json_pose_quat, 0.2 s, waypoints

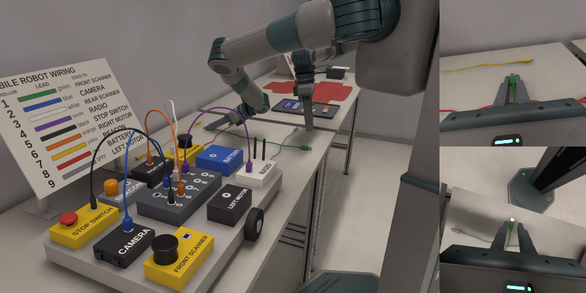R 343 -13 97, -14 -9 -98, -54 84 0, 28. L 752 133 17, 77 38 -51, 45 -89 0, 16. Base. Camera -403 1046 542, 71 -59 -39, -64 -77 0
{"right": {"position": [0.343, -0.013, 0.097], "rotation": [0.083, 0.280, -0.956, 0.025], "gripper": 0.028}, "left": {"position": [0.752, 0.133, 0.017], "rotation": [0.113, -0.846, -0.199, -0.482], "gripper": 0.016}, "base": [0.000, 0.000, 0.000]}

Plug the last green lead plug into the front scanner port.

{"right": {"position": [0.351, -0.008, 0.091], "rotation": [0.118, 0.279, -0.952, 0.036], "gripper": 0.027}, "left": {"position": [0.751, 0.133, 0.030], "rotation": [0.099, -0.876, -0.206, -0.424], "gripper": 0.000}}
